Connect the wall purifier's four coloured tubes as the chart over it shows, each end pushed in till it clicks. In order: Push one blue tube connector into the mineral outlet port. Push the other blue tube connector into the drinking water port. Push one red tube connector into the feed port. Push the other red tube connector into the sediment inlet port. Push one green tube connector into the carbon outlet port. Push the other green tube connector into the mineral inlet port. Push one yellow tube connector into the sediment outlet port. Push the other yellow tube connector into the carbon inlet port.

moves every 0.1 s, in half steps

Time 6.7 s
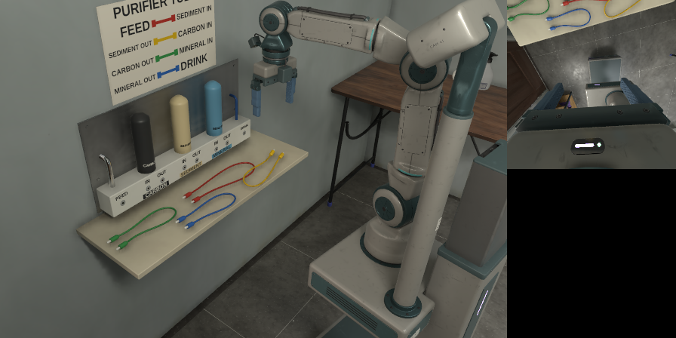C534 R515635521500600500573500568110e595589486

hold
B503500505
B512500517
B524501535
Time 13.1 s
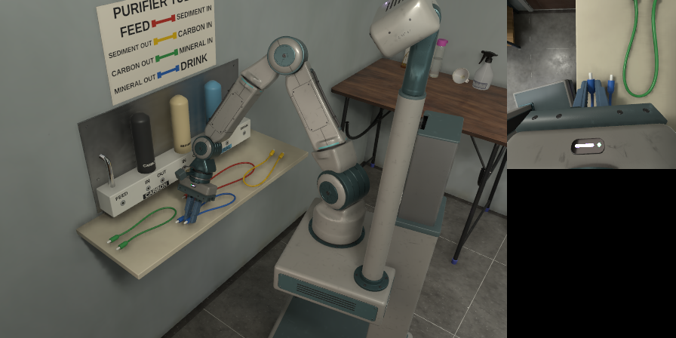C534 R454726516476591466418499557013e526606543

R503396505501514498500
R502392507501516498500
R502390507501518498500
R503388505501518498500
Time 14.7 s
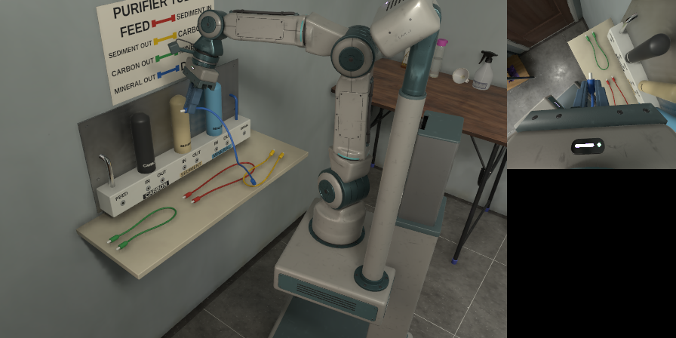C534 R459637525468593483453499588013e560589503

R533434577501498496500
R537454591501494496500
R541474598501490498500
R540490600501486498500
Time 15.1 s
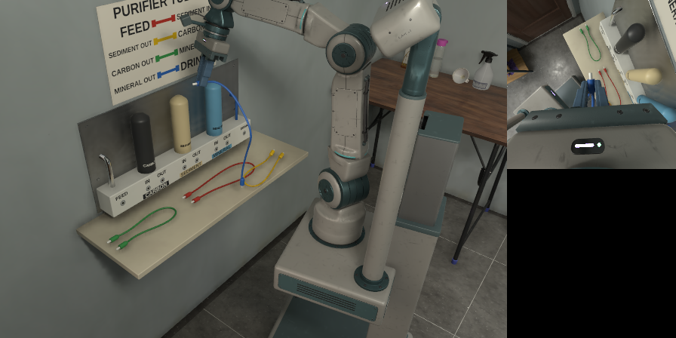C534 R467626542471594483450500586013e558589508

R542500601501484496500
R542506601503484497500
R542510603502484499500
R542516601502486499500
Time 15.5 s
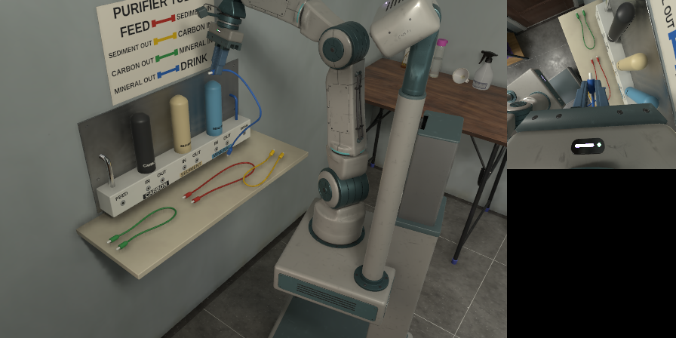C534 R475627563474595481440500580013e555590517

R538528600
R534542594501498496500
R526562585501508496500
R518580572502518499500
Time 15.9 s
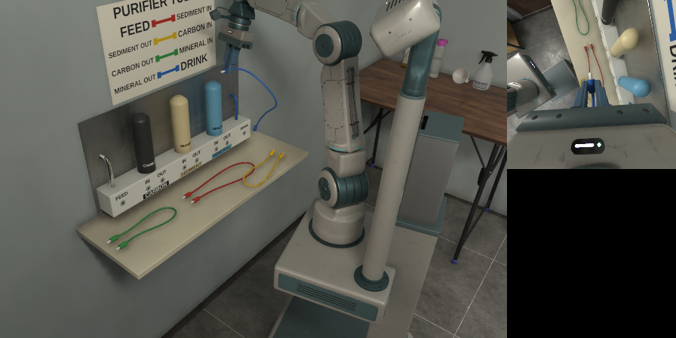C534 R482635582476595481439501579013e553592528

R508594550502528499500e508502515
R498600533502536499500
R490606520502542499500
R488608511502546501500
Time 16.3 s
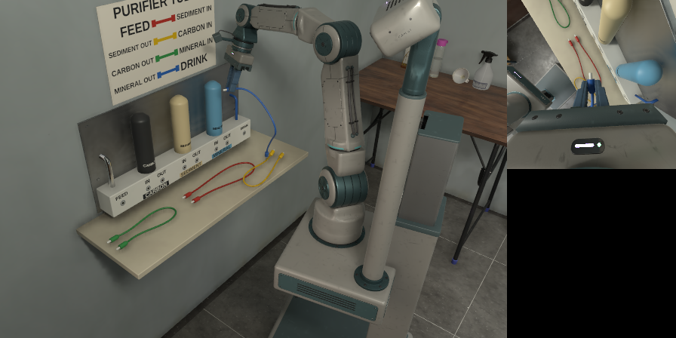C534 R482656591473595487459500591013e554593530

R491608510502548501500
R495608515500550500500
R499608523501550498500
R503608526501552498500
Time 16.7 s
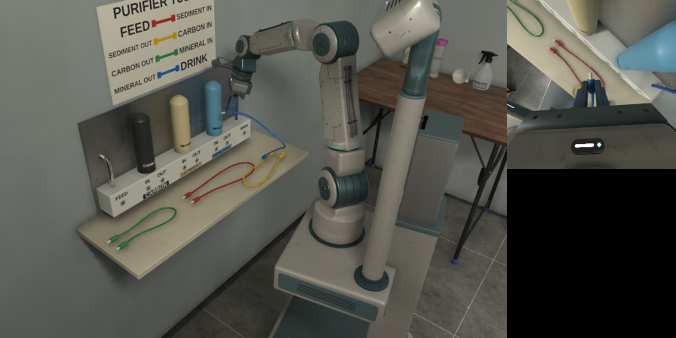C534 R481678594471596497492500600013e552594532

R509604532500554500500
R514600536500554500500
R519596541502554501500
R523592542502552501500
